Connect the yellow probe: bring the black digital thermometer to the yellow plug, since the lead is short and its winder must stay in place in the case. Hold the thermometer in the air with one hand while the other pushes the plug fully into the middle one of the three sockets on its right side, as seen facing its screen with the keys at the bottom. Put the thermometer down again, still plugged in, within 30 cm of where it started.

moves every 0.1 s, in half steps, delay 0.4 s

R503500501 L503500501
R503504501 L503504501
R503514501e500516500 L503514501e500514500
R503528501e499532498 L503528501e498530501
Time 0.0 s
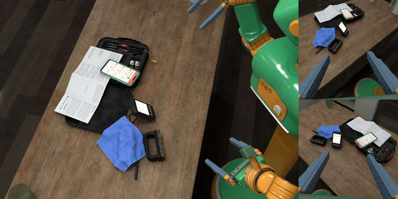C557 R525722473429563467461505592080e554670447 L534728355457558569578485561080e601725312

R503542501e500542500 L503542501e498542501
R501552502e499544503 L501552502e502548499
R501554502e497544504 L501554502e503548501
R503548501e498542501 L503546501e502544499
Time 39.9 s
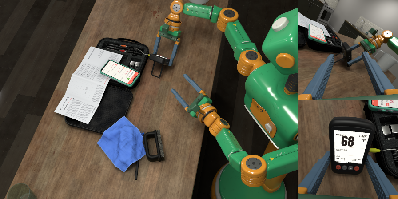C557 R495799489472582451414500551070e560753501 L511770444448506585565437544061e561752348

hold
L502500499
hold
hold
R503498498500500500511
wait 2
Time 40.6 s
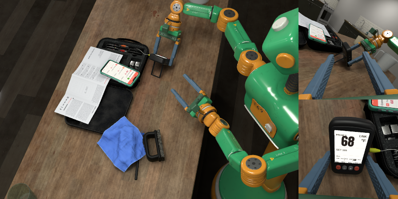C557 R495799489472582451414500550070e560753501 L511771444448506585565437544061e561752348

L503500498
R503498501
R505492504
R508484507
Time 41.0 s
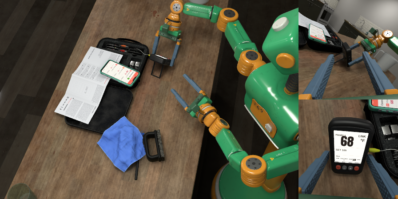C557 R495798489472582451414500550080e560753501 L511771444448505585565437544061e561752348

R514472513
R516460521
R519448526e486498496
R521442529
R521440529
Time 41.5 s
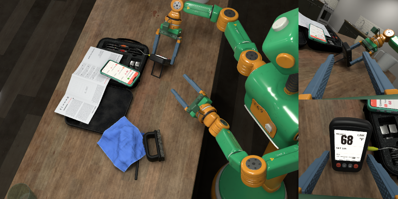C557 R496795491472583451414500551080e560752501 L511771444448506585565437544061e561752348

R519444526
R517456518e473474488
R511472508e488476491
R505486502
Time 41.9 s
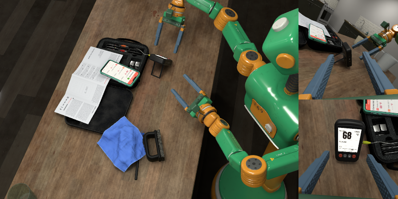C557 R500783498471582451414500551080e557751500 L511771444448506585565437544061e561752348

hold
hold
hold
hold
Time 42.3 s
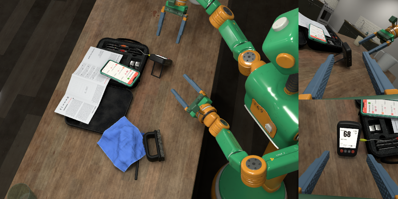C557 R501776501472582451414501551080e553746498 L511771444448505585565437544061e561752348

hold
R504500495
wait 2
R505500497
hold
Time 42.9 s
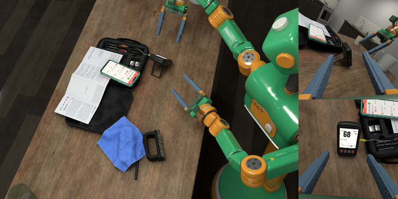C557 R501776501472582451414501551080e553746498 L511771444448506585565437544061e561752348

hold
hold
hold
hold
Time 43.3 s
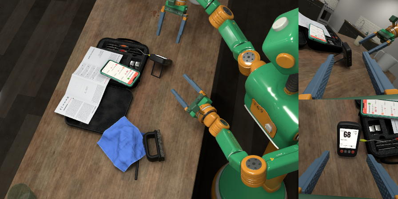C557 R501776501472582451414501551080e554747498 L511771444448506585565437544061e561752348

hold
hold
hold
hold
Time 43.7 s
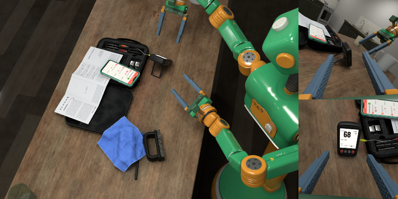C557 R501776501472582451414501551080e554747498 L511771444448506585565437544061e561752348

hold
hold
hold
hold
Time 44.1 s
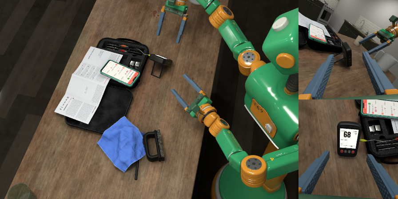C557 R501776501472582451414501551080e554747498 L511771444448506585565437544061e561752348

done
